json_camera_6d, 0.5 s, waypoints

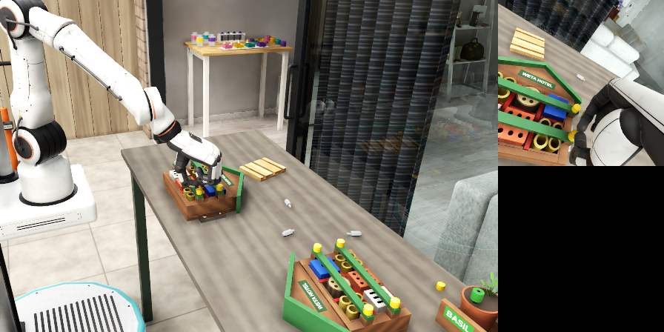R -138 64 1265, -4 90 44, 98 -5 19, 0, tips 24 53 155, 27 75 157, 9 62 105, -14 57 94, -31 56 84. Base. Camera 720, 4 -90 -44
{"arm": {"position": [-0.138, 0.064, 1.265], "rotation": [-0.198, -0.440, 0.876, 0.979, -0.055, 0.194], "gripper": 0.000, "thumb": [0.024, 0.053, 0.155], "index": [0.027, 0.075, 0.157], "middle": [0.009, 0.062, 0.105], "ring": [-0.014, 0.057, 0.094], "little": [-0.031, 0.056, 0.084]}, "base": [0.000, 0.000, 0.000]}

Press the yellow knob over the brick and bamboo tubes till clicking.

{"arm": {"position": [-0.139, 0.075, 1.270], "rotation": [-0.207, -0.437, 0.875, 0.977, -0.051, 0.206], "gripper": 0.000, "thumb": [0.024, 0.058, 0.153], "index": [0.027, 0.071, 0.155], "middle": [0.009, 0.062, 0.104], "ring": [-0.014, 0.057, 0.094], "little": [-0.030, 0.056, 0.083]}, "base": [0.000, 0.000, 0.000]}
